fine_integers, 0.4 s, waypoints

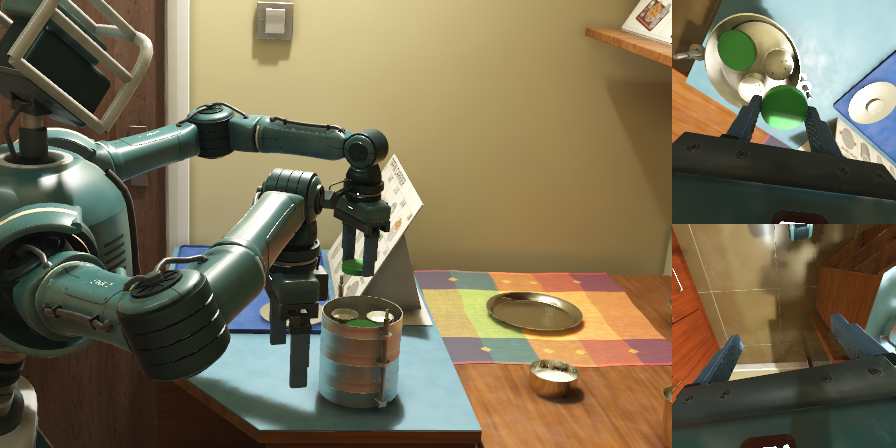R 333 -259 274, 1 1 -100, 0 100 1, 110. L 557 185 222, -1 0 -100, -29 96 0, 54. Base. Camera 91 -1306 797, 26 92 -31, 97 -26 5
33252,-25898,27444,-14,31358,92,11000,55659,18514,22168,4518,-30984,-47,5430,0,0,0

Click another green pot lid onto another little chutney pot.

33240,-25907,27461,-14,31359,112,11000,58870,14206,20099,4529,-31068,-8,4437,-16,21,-1
